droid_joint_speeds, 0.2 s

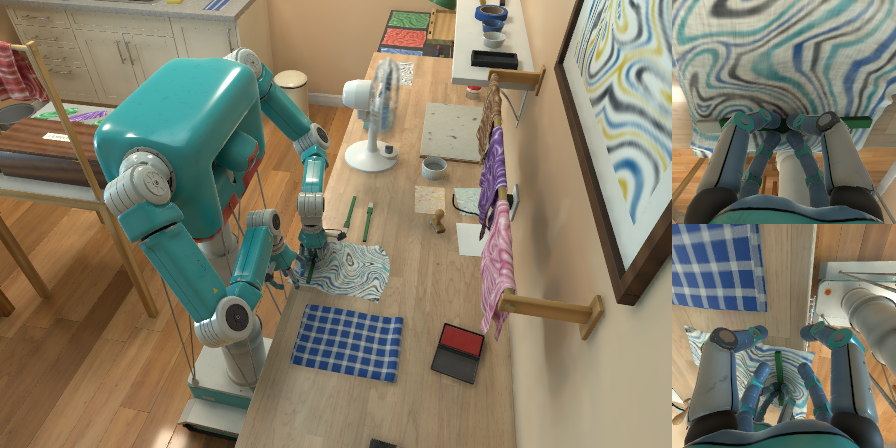R joints 36 29 -78 125 25 -99 -42, 265 -99 986, 26 1 -96, -69 71 -18, 49, tips 0 -31 123, 31 0 123, 0 31 123, -32 0 123. L joints 34 17 -70 99 -143 92 35, 290 48 927, 0 0 -100, 72 -69 0, 14, tips 0 13 121, 14 0 122, 0 -14 121, -13 0 121. Torso joints 679. Base. Camera 582 -909 2011, -16 71 -69, 98 22 -1

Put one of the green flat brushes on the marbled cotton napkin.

[0.00, 0.00, 0.00, 0.00, 0.00, 0.00, 0.00, 0.61, 0.000, 0.000, 0.000, 0.000, 0.000, 0.000, 0.000, 0.000, 0.000, 0.000, 0.000, 0.000, 0.00, 0.00, 0.00, 0.01, 0.00, 0.00, 0.00, 0.75, 0.000, 0.029, 0.006, 0.037, 0.000, 0.011, 0.000, -0.036, 0.009, -0.036, 0.000, 0.008, 0.000, 0.000, 0.000, 0.00]
